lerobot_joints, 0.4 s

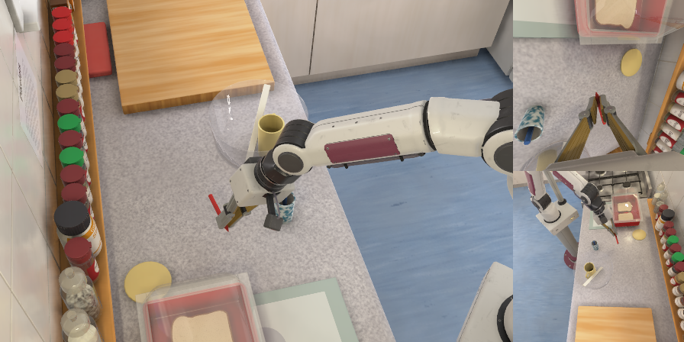R joints -14 27 95 7 32 46, 640 171 105, 42 17 -89, 51 77 38, 9. Camera 248 727 1117, 31 -54 -78, -85 -52 1
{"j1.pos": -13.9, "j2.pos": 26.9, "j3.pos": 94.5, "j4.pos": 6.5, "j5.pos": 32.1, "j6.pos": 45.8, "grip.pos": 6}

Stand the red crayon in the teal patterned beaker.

{"j1.pos": -12.1, "j2.pos": 15.0, "j3.pos": 111.0, "j4.pos": 20.6, "j5.pos": 12.6, "j6.pos": 66.2, "grip.pos": 4}
